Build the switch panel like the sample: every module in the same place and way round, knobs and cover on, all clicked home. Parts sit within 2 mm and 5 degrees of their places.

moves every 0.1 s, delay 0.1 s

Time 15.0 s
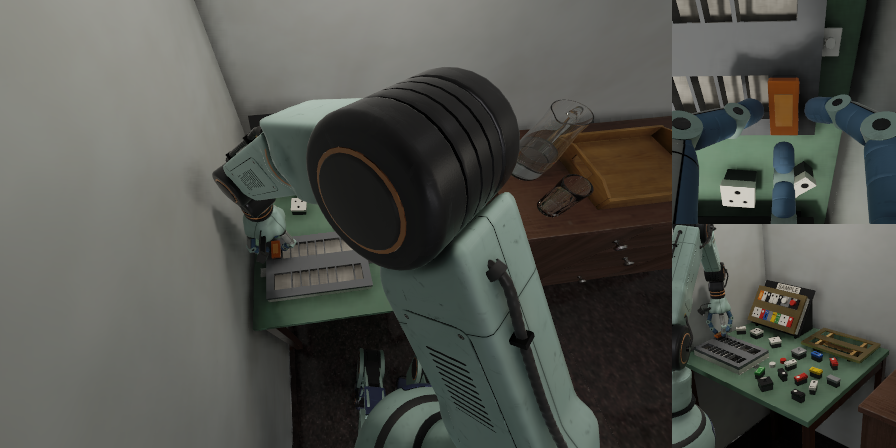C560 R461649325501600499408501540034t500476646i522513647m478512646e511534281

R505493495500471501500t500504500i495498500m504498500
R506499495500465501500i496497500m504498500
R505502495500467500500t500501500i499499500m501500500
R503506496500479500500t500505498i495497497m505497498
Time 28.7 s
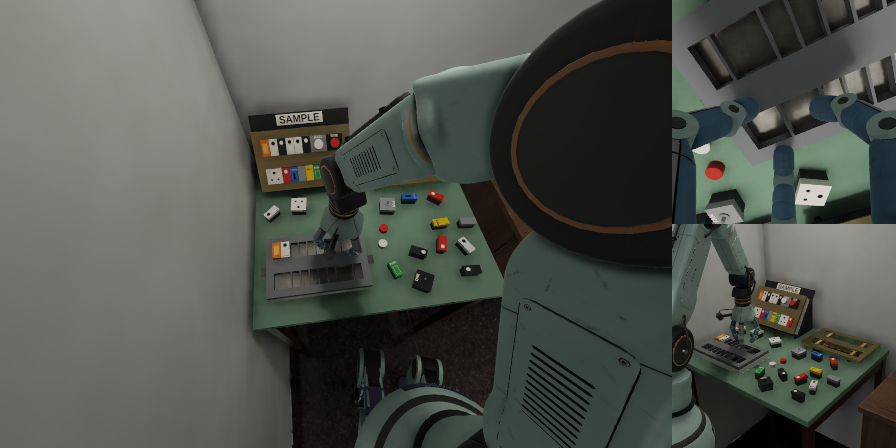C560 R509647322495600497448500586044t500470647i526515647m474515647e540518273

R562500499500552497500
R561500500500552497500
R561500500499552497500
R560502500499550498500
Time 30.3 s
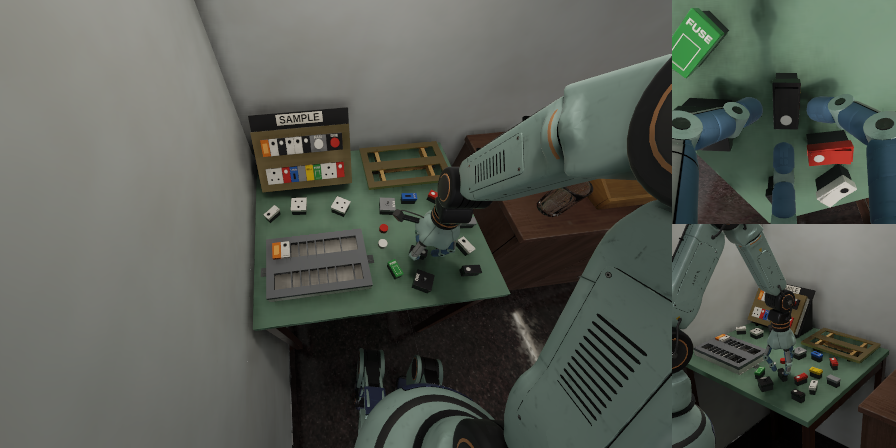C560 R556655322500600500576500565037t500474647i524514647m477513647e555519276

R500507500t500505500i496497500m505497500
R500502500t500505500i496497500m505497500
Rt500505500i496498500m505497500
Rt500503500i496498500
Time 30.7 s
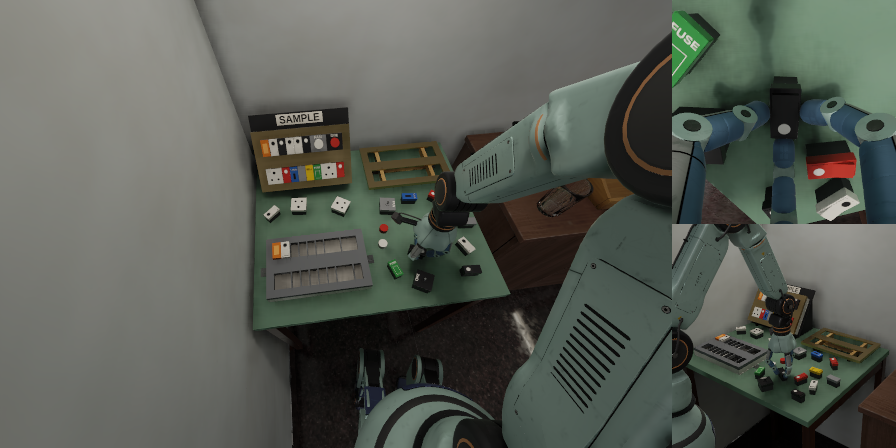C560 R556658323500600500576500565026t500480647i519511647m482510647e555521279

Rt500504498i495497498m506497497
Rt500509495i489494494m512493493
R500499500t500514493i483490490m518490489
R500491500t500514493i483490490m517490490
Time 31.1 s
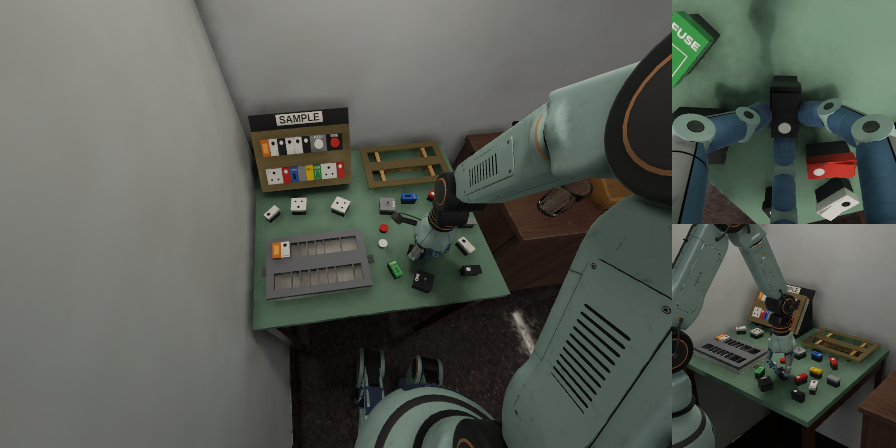C560 R556658323500600500576500565021t500482646i517510646m485509646e555521279

R499481500
R493471500500496501500i484490491
R485466500500489501500
R468471501500478500500
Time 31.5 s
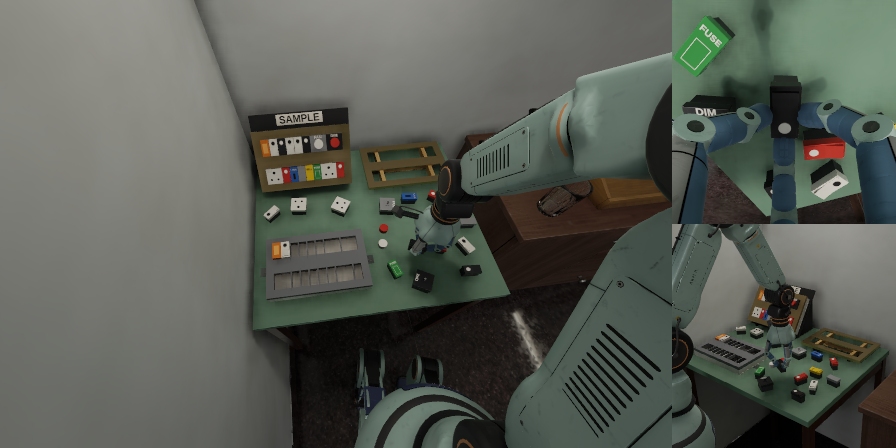C560 R553646323500600500570500571020t500482646i517510646m486508646e554515270

R452480502500467501500
R440490503500459501500
R434497503500454501500
R431500502499452501500
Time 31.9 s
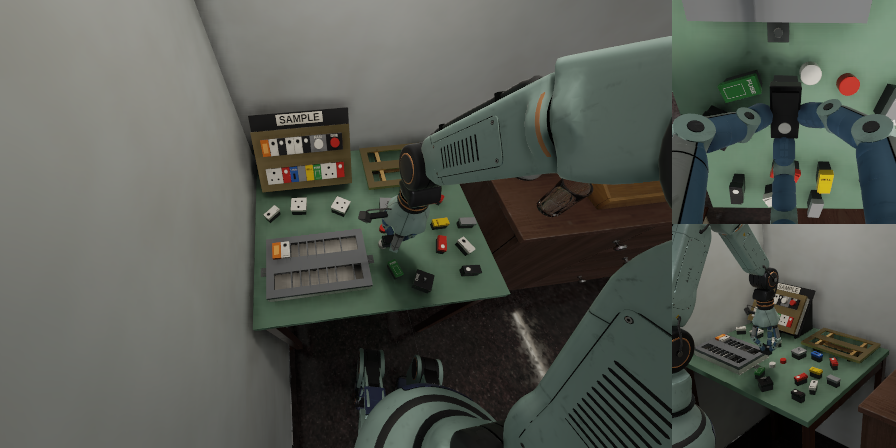C560 R529641324500600500520500598020t500482646i517510646m486508646e546514268

R430501502499451502500
R430501503499452502500
R430501503499452502500
R431501503499453502500
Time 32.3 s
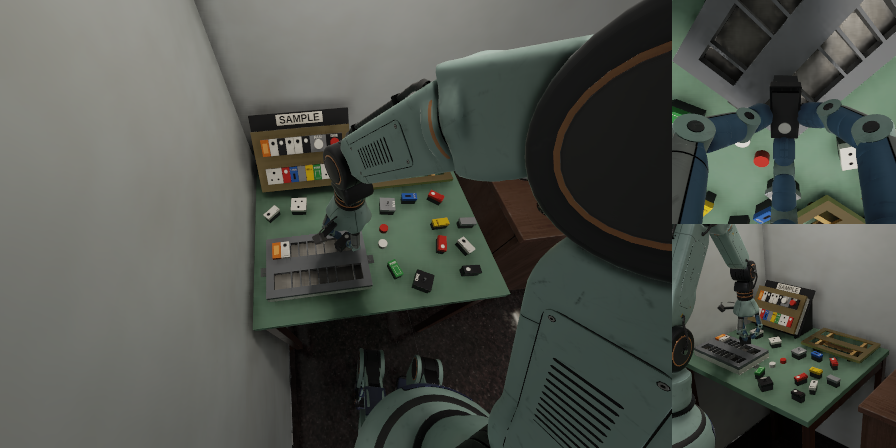C560 R499641325500600498450502587020t500482646i517510646m486508646e534519273

R433502502499454502500i485489491m515490491
R444506502499461501500
R458510502500470501500
R475511501500482501500
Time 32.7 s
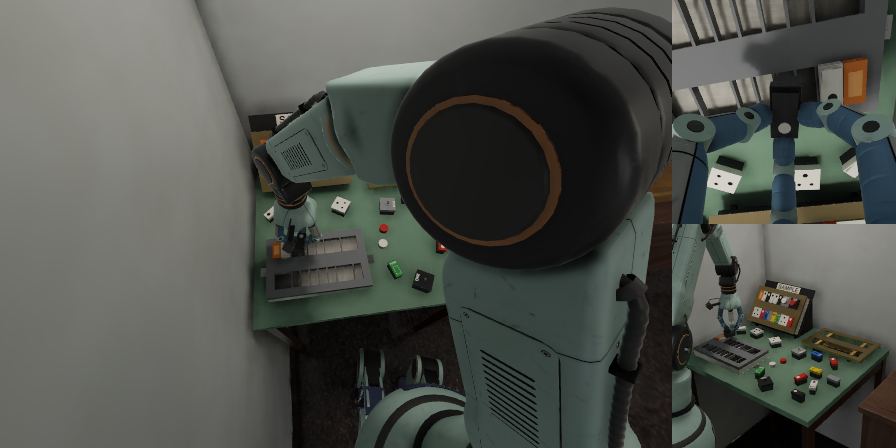C560 R475643325501600497411502545020t500482646i517510646m486508646e521526278

R489509500500492501500
R497505500
hold
hold
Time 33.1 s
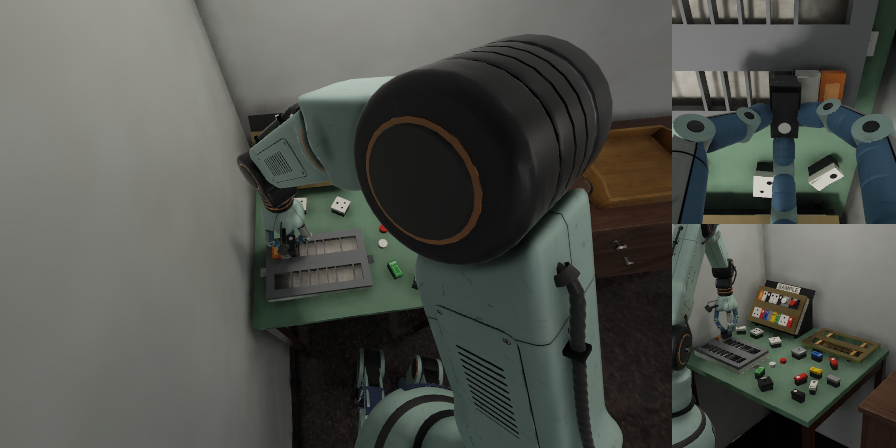C560 R472646326500600497408501538020t500482646i517510646m486508646e519528280

R500500500
hold
R500502501498500500500
R500505502496499499500
R500506502496499498500
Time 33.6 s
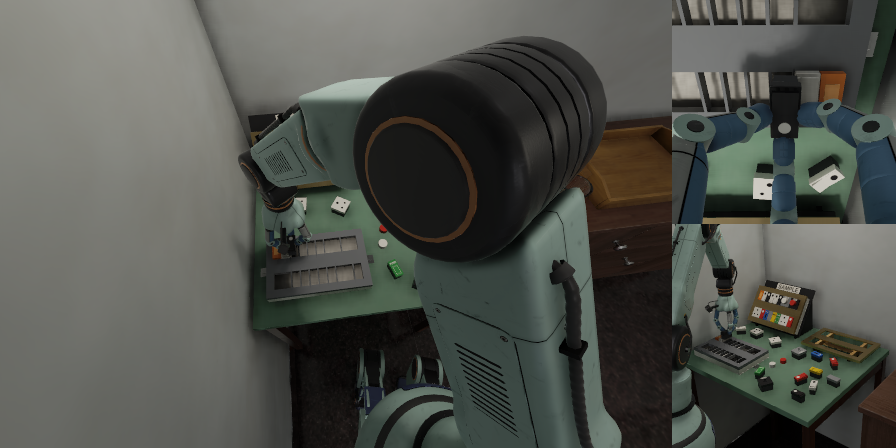C560 R472647326501600494407503538020t500482646i517510646m486508646e518530281

R500505502496499499500
R501505502496499499500
R501506502i485488491
R500506501
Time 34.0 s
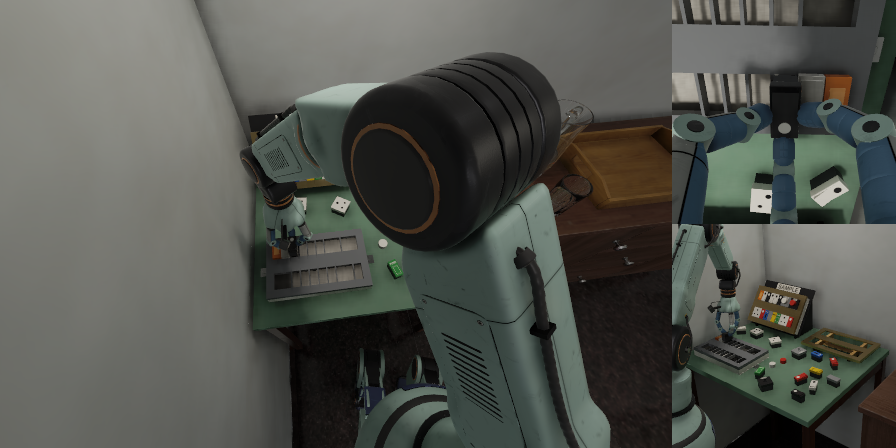C560 R472649326503599489407507537020t500482646i517510646m486508646e517532283

R500505501
R500503501501500500500
R500502500504500500500
R500502497509500501500m514491492
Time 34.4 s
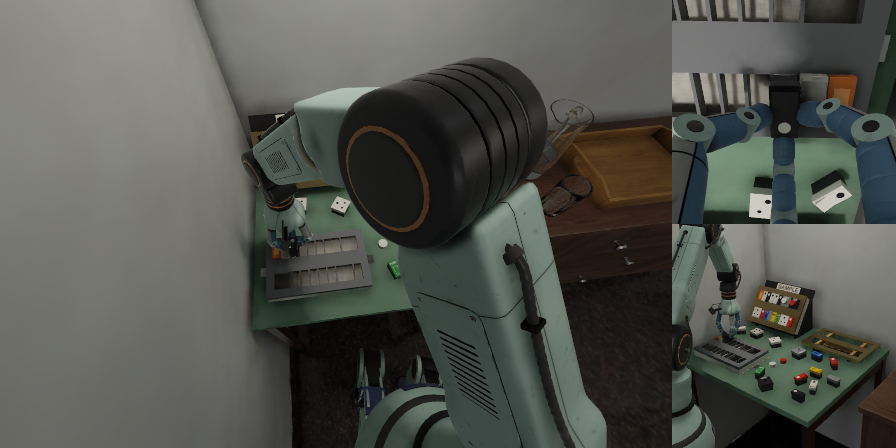C560 R472651327503600491407506537020t500482646i517509646m486508646e516533283

R501503495511500501500
R500502496507500501500
R500501499t500511495i487490493m511492494
Rt500513494i486489491m513491493
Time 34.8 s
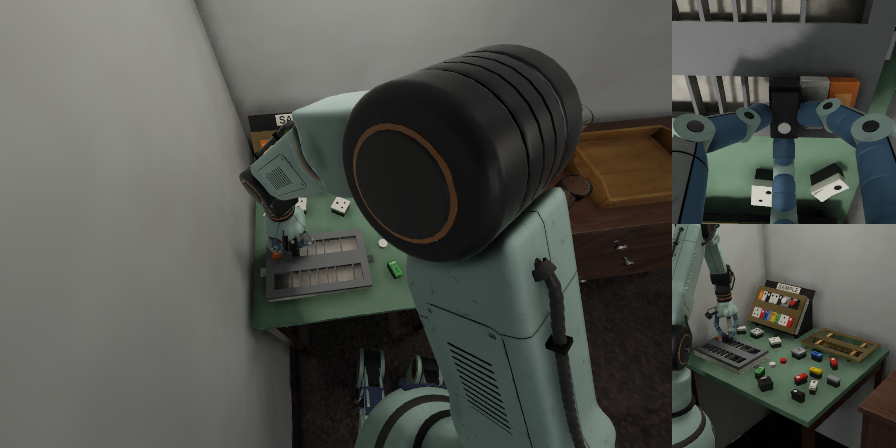C560 R472651326501600502407500537020t500482646i517509646m486508646e517530280

Ri485488490m514491492
Rt500510496i489491494m510493495
Rt500503499i497498499m503498499
Rt500499500i501501500m499501500
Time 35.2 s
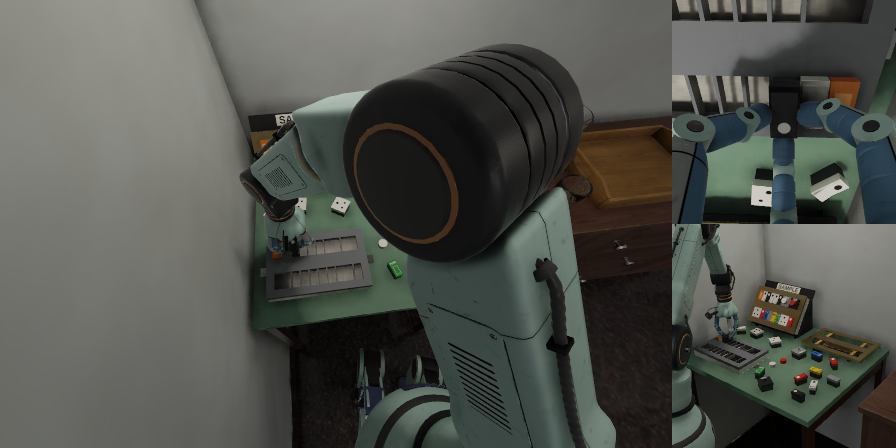C560 R472651326501600502407501537021t500481646i517509646m485508646e517530280

Rt500497500i503502500m497502500
Rt500495500i505502500m495503500
Rt500492500i507504500m491505500
Rt500494500i504503500m493504500
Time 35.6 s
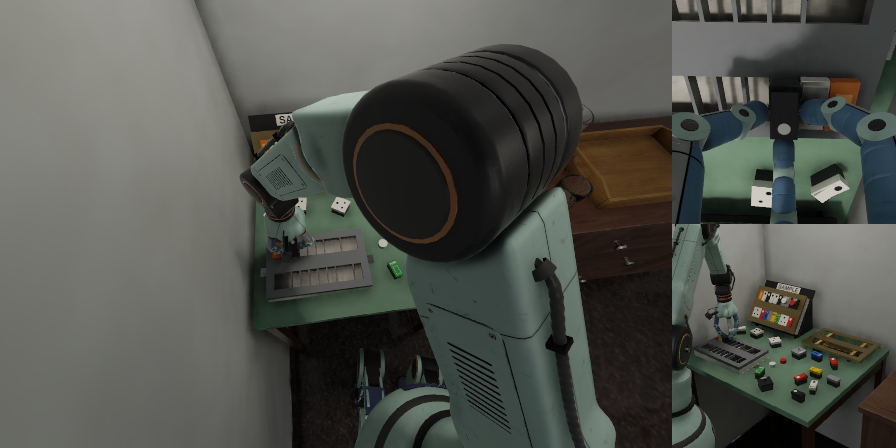C560 R472651326501600502407501537029t500477647i521511646m482510646e517530281

Rt500497500i503502501m496502500
Ri502502501m499501500
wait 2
R500491500t500505500i495498501m504498500
R500483500499498500500i492496500
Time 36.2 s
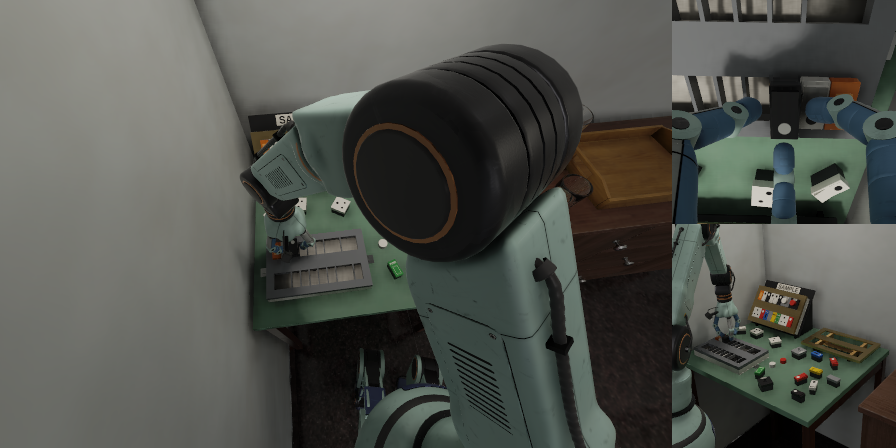C560 R472651326501600501407501537039t500472647i524514646m477514646e517530281

R502485498497486501500t500505500i496497500
R505494496495473501500t500505500i495497500m504498500
R506500496494467501500t500505500m504498500
R505502496494469501500m504498500
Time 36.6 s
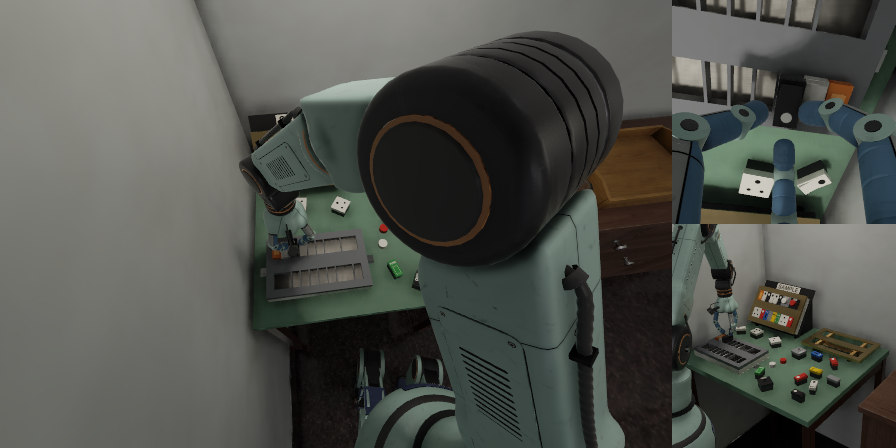C560 R473646325501600497401501511026t500480647i518510647m481511646e519528280

R503505497496480501500t500503499i495497498m504497499
R501508498t500501500i499499499m500499500
R500510500m500500501
R500510500i502501501
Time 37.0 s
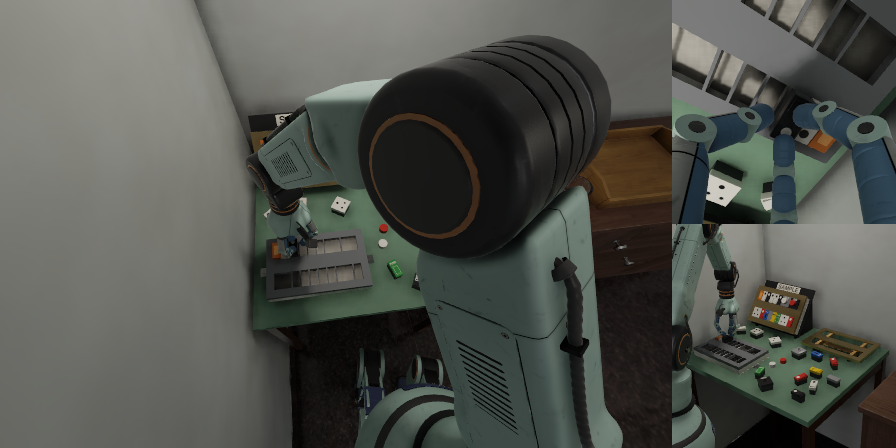C560 R474648323501600492401500487018t500483646i514508646m485508646e519530281

R501513500t500499500
R501514500
R501515499
R501518499i501502502
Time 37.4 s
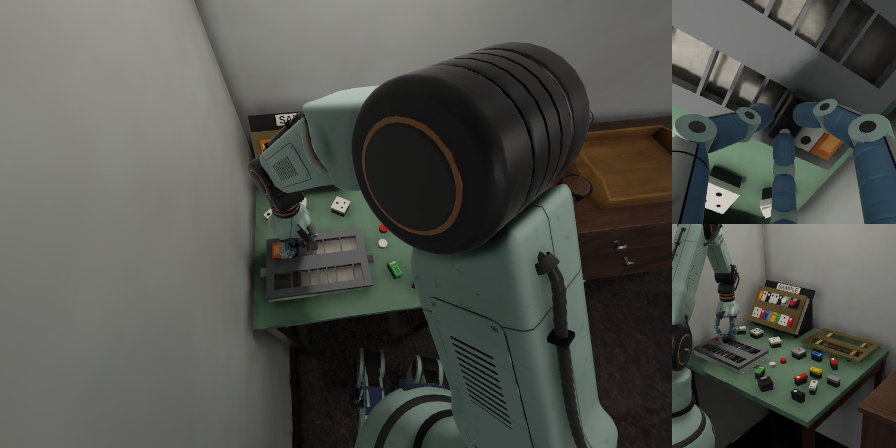C560 R474651324500600493401499487018t500482646i516507645m486508645e518531282

Ri501503502m497502502
R501513499i501503503m496503503
Ri501504503
Ri501504504m495504504
R501511499t500493500i508509504m488508504
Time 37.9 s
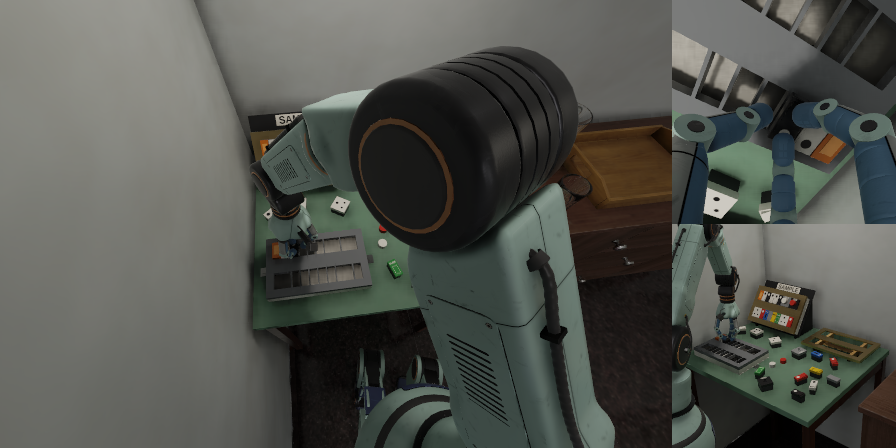C560 R474652324500600492401499487018t500482646i515507645m487507645e518531283

R501504499t500489500i514512504m482512504
R502496500i516514504m480513504
R505490500i517513504m480512503
R511488500i508505501m490505501
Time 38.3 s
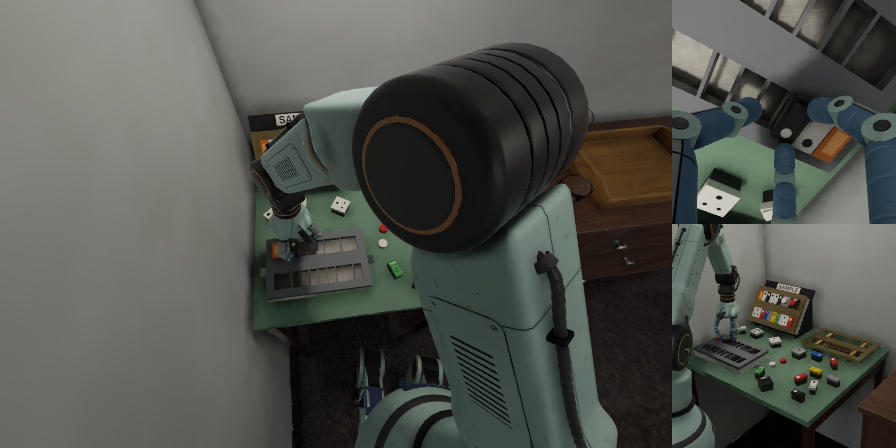C560 R475651324501600492401500487046t500472646i526518648m472517648e519531282

R527489501501501500500i498497499m503498499
R543492503i495494498m508495498
R557495504501502500500
R565498504501502500500i497497499m504497499
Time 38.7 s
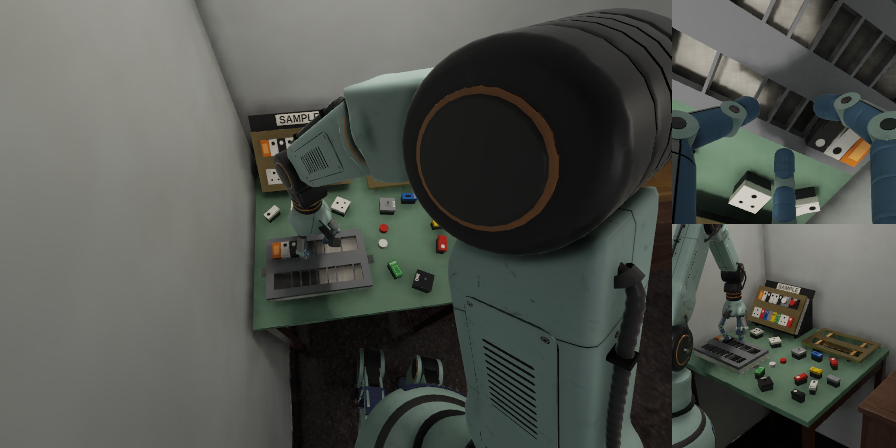C560 R492647325500600493401499489046t500471646i527516647m473516647e529524279

R568500503501502500500
R569500504501502499500m501499500
R569500504501502499500
R569500504501502499500
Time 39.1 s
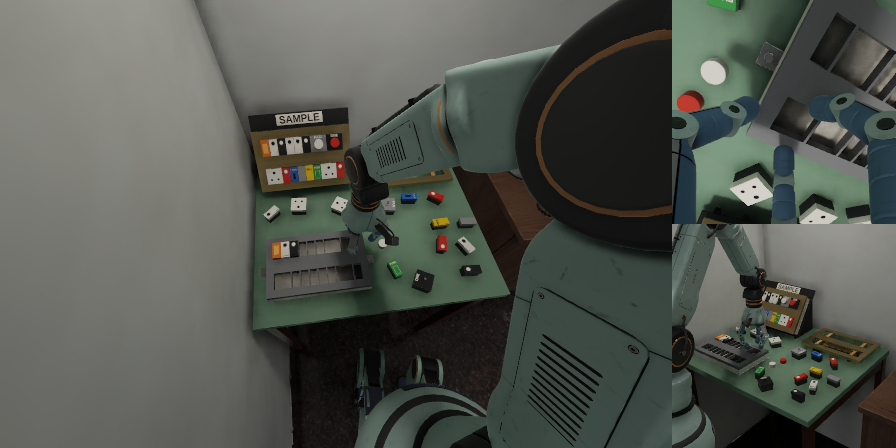C560 R522647326499600495400499491043t500471646i526515647m474515647e542519276

R568500504502502499500
R568500504502502499500
R569500504502502499500
R570500504501502499500
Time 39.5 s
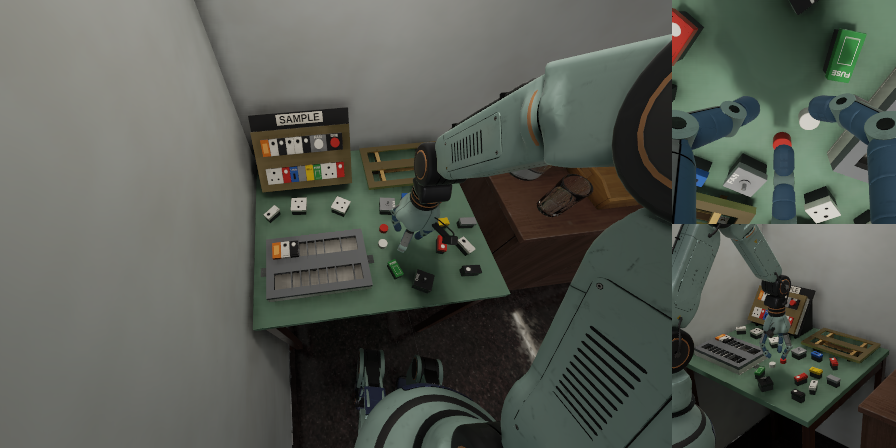C560 R548646328499600497400499494043t500471646i526515647m474515647e551517274

R569501505501502499500
R566503505501502499500
R556507504501502499500
R543513502501502499500
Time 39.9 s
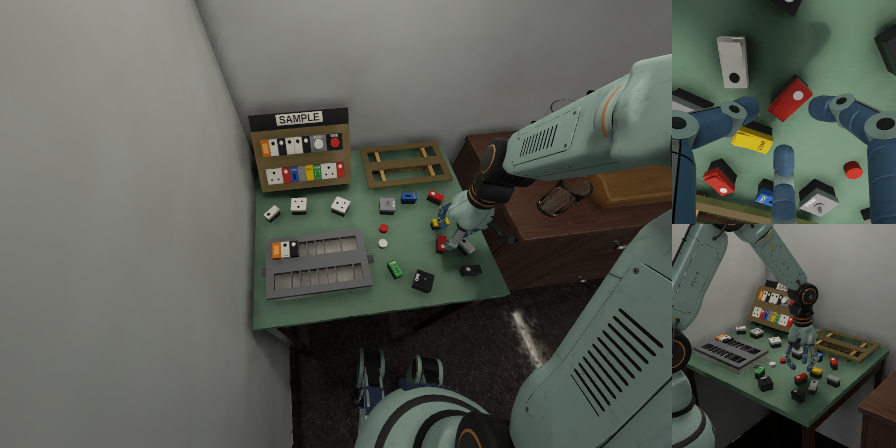C560 R577647329499600499400499497043t500471646i526515647m474515647e561519275

R526514502
R511512501
R503507501
hold
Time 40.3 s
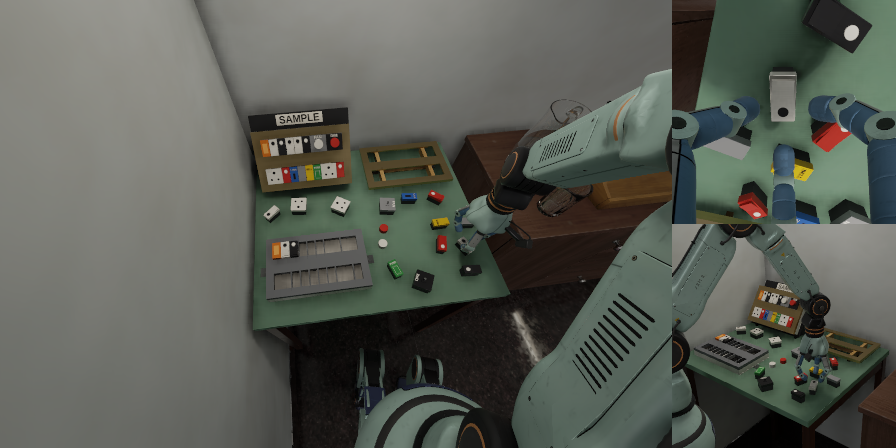C560 R586653330500600499400500498043t500471646i526515647m474515647e567522279

hold
hold
R501505499t500505500i495497500m504498500
R502510497
R501513498t500505500i495497500m504498500
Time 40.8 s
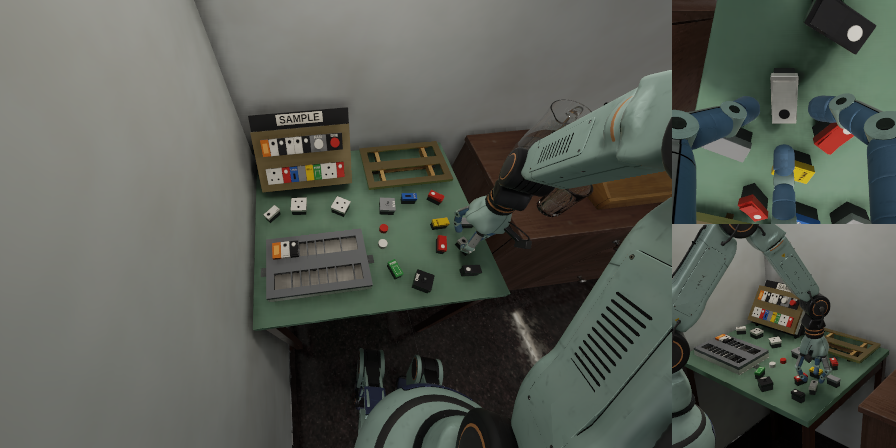C560 R587654330500600500400500498038t500473646i523514647m476514647e567524280

R500512499t500505500i495497500m504497500
R500508500t500505500i495497500m504497500
Rt500505500i495497500m504497500
Rt500505500i495497499m505498500
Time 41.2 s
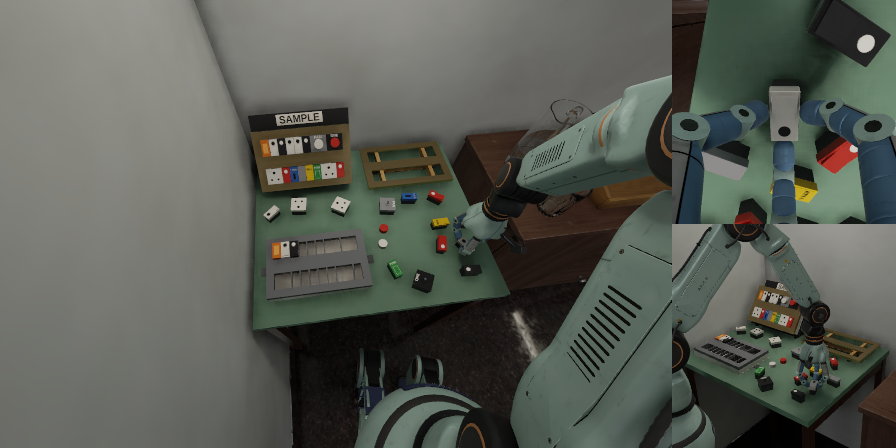C560 R587658329500600500400500498028t500479646i518511647m480511647e568525282

Rt500502499i495497498m504498498
Rt500507496i489493494m511494495
Rt500512494i483489490m516490491
R500498500t500514493i482489489m517490490
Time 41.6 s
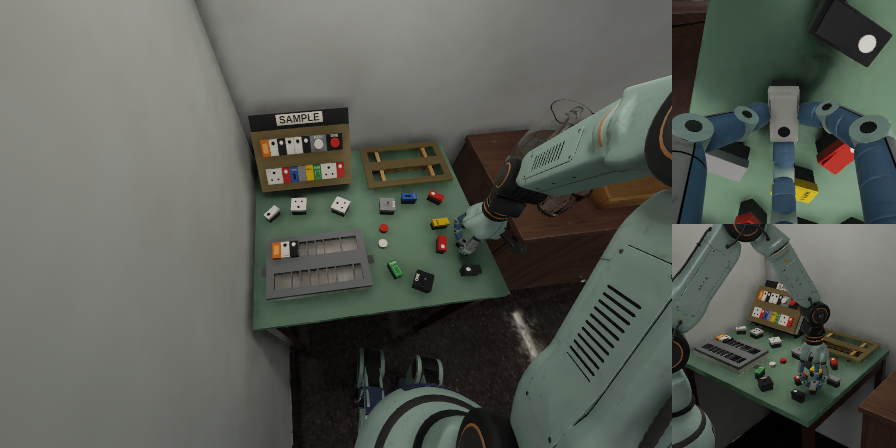C560 R587658329500600500400500498023t500481646i516510647m482510646e568525282

R500490500t500513494m516491491
R499481500i483490490
R493471499500501500500m515492492
R485466499500502500500
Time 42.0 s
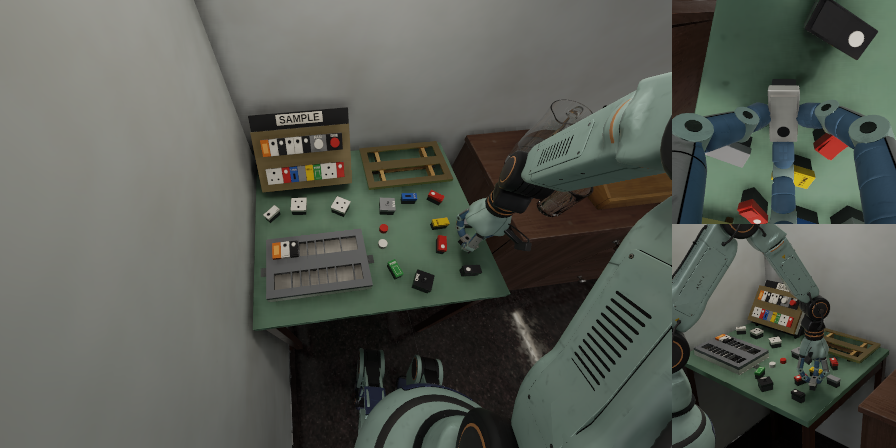C560 R586653329500600500400500498022t500481646i516509646m483509646e567523280

R469470499500503500500
R454480499499505500500
R443490500499506500500
R437497499499507500500
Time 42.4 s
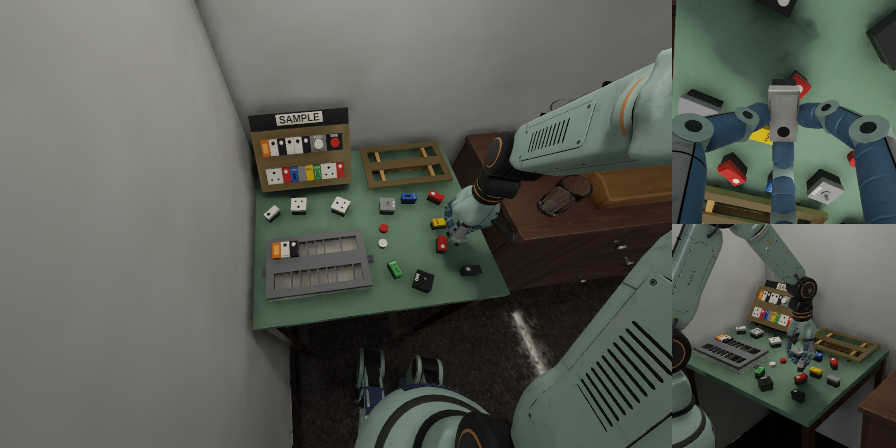C560 R568641329501600499400501506022t500481646i516509646m483509646e558516270

R434500498499507500500
R434500498500507501500
R434500498500507501500
R433501498499507501500i484489491
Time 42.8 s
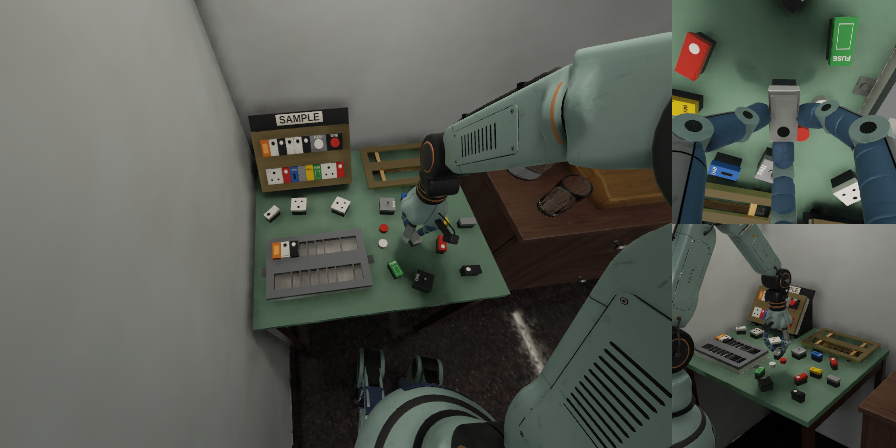C560 R543641328501600499401501515022t500481646i516509646m483509646e551515270

R433501499499507501500
R433501499499507501500
R433500499499507500500
R434501499500507501500
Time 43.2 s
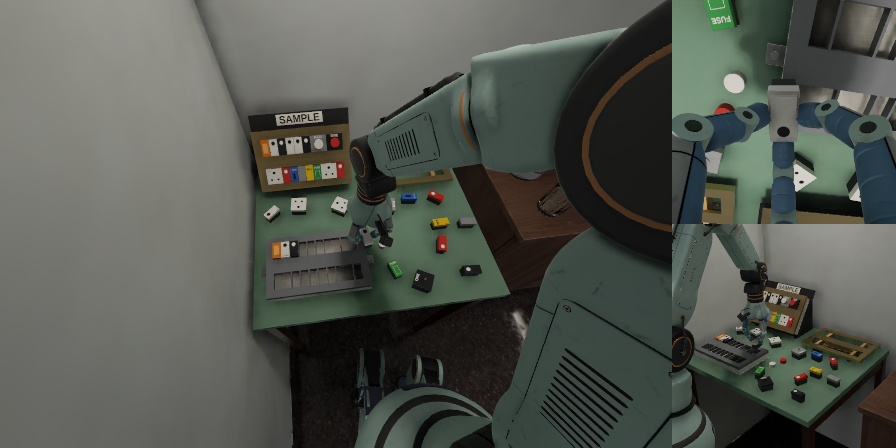C560 R514641327501600498403502525022t500481646i516509646m483509646e541517273

R434501499500507501500
R437502499499507501500
R447506499499506501500
R459510499500505501500
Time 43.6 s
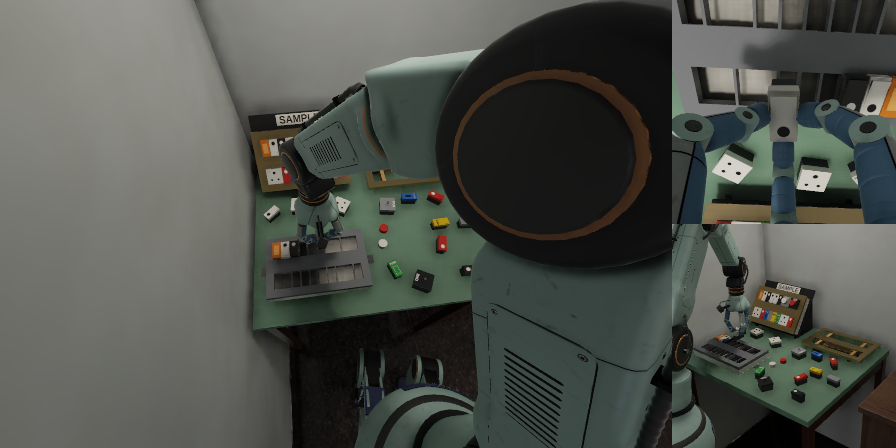C560 R484642327501600497407502536022t500481646i516509646m483509646e526524277

R475511499
R489509500500501501500
R497505501
hold
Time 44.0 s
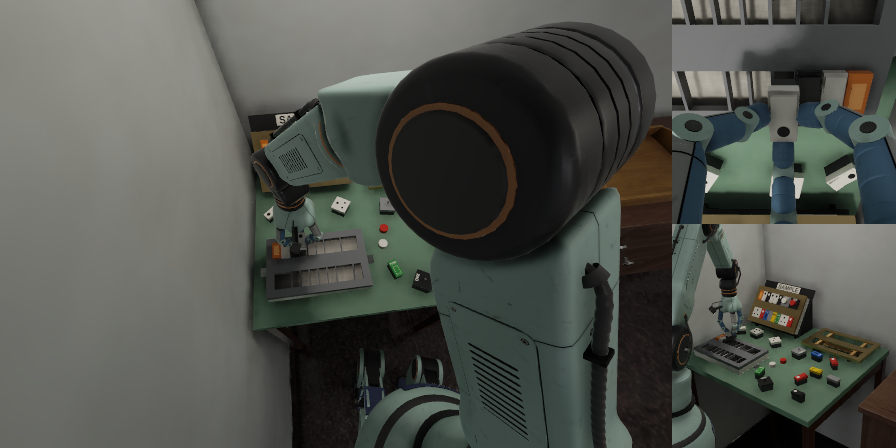C560 R477646326501600497408502538022t500481646i516509646m483509646e522527280

hold
hold
R500501500499500500500
R500504500497500500500i484488490
R500506500496500501500
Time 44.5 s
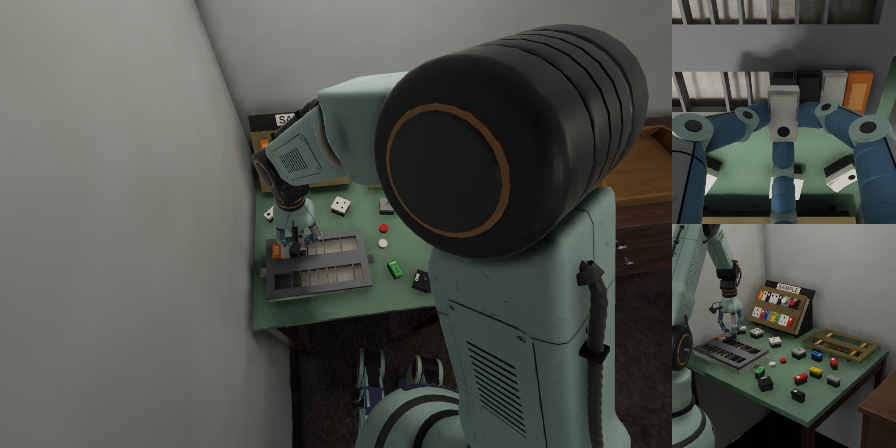C560 R477646326500600496408502538022t500481646i516509646m483509646e522527280

R501506501496500501500
R501505501496499500500
R500505500496499500500
R500506500
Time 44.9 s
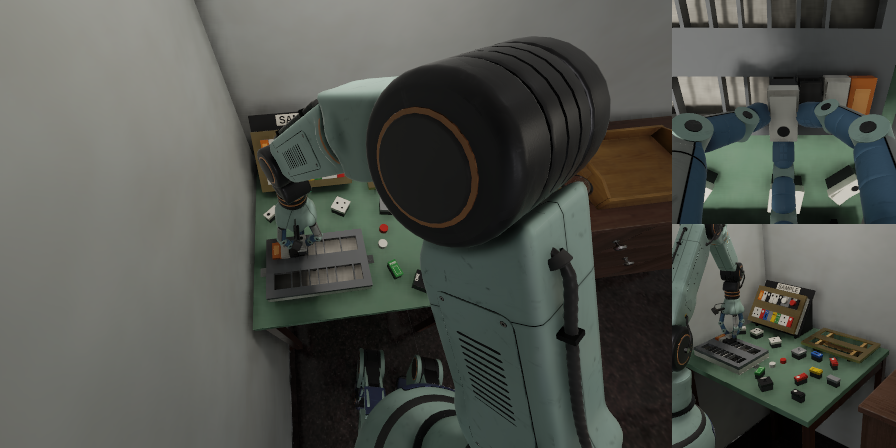C560 R477649327500599489407504537022t500481646i516509646m483509646e521530283

R500506500
R500504501
R500502501502500500500
R500502499506501500500
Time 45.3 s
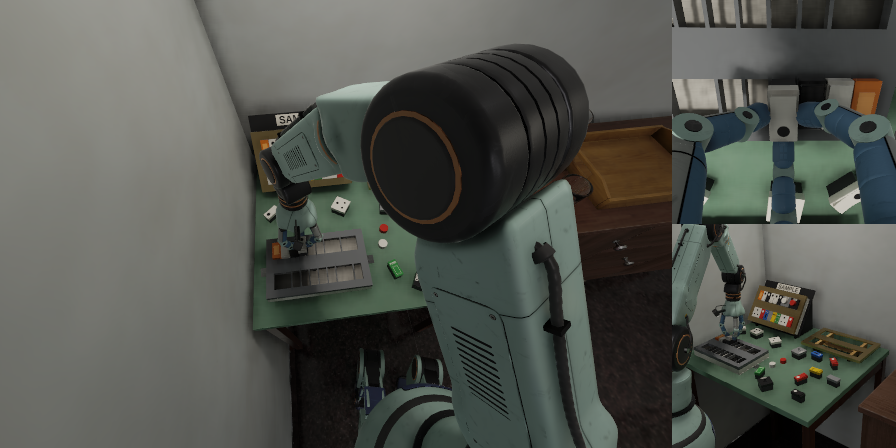C560 R478651327500599489407504537022t500481646i516509646m483509646e520531284

R500503496510500501500
R500503496509500502500
R501502498505500501500
hold
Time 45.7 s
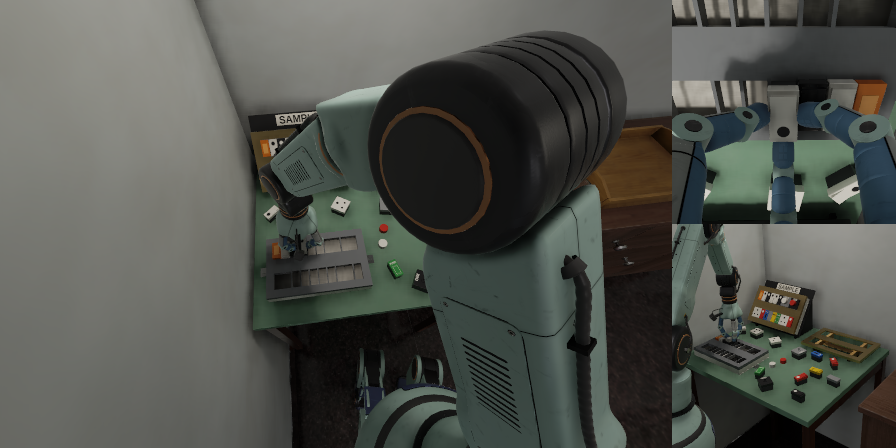C560 R478652326498600500407498538022t500481646i516509646m483509646e521529281

hold
R500500500t500514493i485488491m514492493
hold
hold
hold
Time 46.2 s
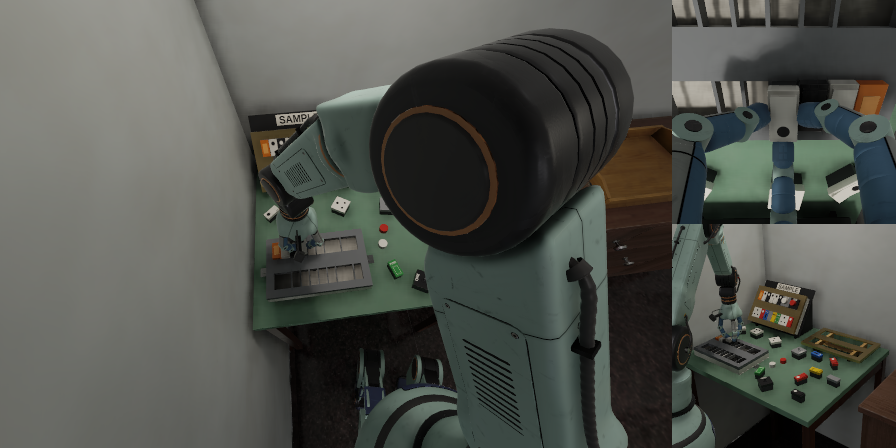C560 R478652326498600501407498538022t500481646i516509646m483509646e521528280

Rt500512494i486489492m513493494
Rt500506498i493495497m506497498
Rt500499500i501500500m499500500
Rt500497500i502501500m498501500
Rt500496500i504502500m496502500
Rt500494500i507504500m495503500
Rt500494500i508504500m496503500
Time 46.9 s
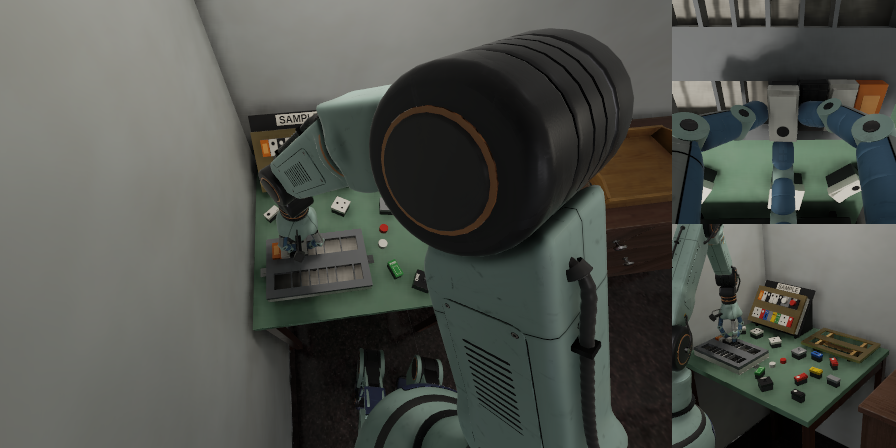C560 R478652326498600501407498538028t500477646i518510646m480511646e521528280

Rt500497500i508505500
Ri506504501
hold
hold
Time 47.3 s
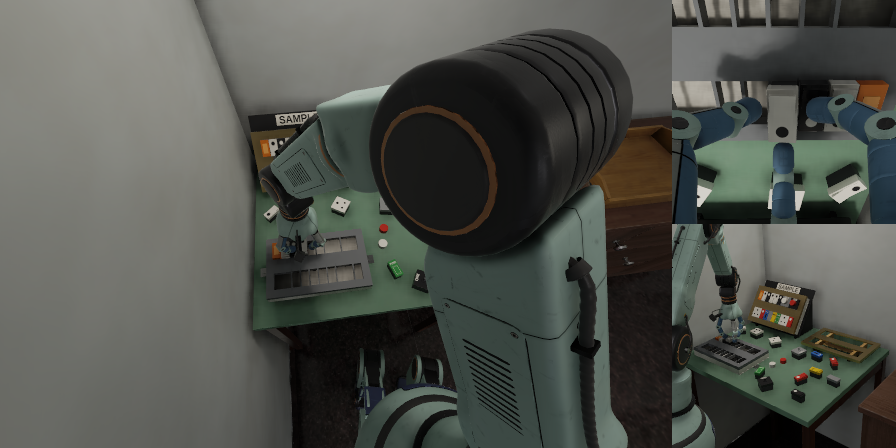C560 R478652326498600501407498538039t500473646i525514646m477513646e521528280

R499491500t500507500i496498501m503498500
R500483499500498500500t500509501i491495501
R502485498498486500500t500504500
R504494497495473500500t500504500i495497500m503498501
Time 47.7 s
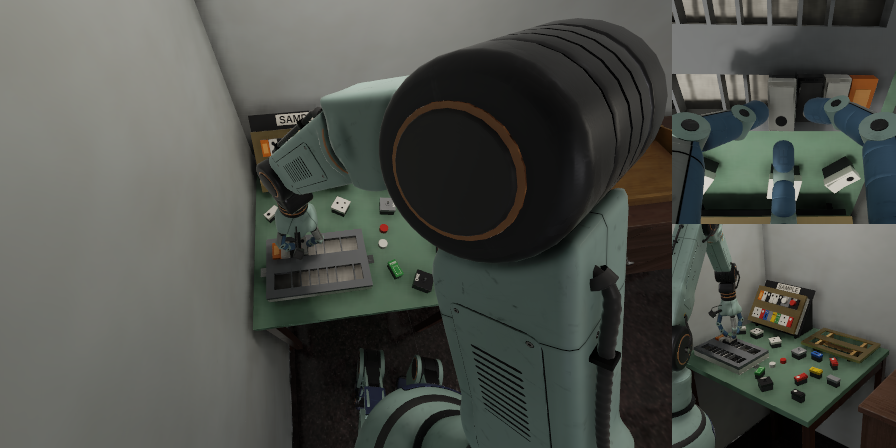C560 R478647326498600500406498534029t500479647i520512647m479512646e522526279

R505500497494466499500i497498500m503499501
R505503497495467499500m504498500
R503505498497480500500t500502499i496497498m503499498
R501507499t500501500i499500500m502499500
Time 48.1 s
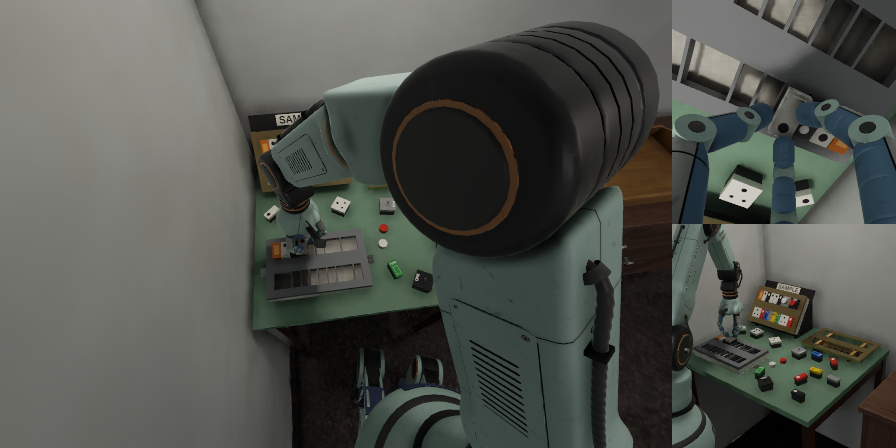C560 R480647324501600493401500489022t500482647i516509647m483510647e522527280

R500509500t500500501
R500511500t500499500
R501513499
R501513499m500499501
